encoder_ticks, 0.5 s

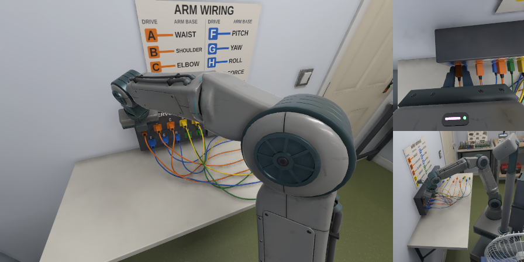R joints -20 13 37 89 -26 56 38, 453 404 134, 44 22 -87, 44 -90 0, 16. Torso joints 356. Base. Head 6 36. Camera 11 160 464, 81 9 -58, 11 -99 0
1820,2200,2467,3057,1756,2688,2483,16,356,0,0,2048,2118,2453

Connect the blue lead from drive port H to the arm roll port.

1836,2162,2471,3063,1788,2706,2459,26,356,0,0,2047,2117,2453
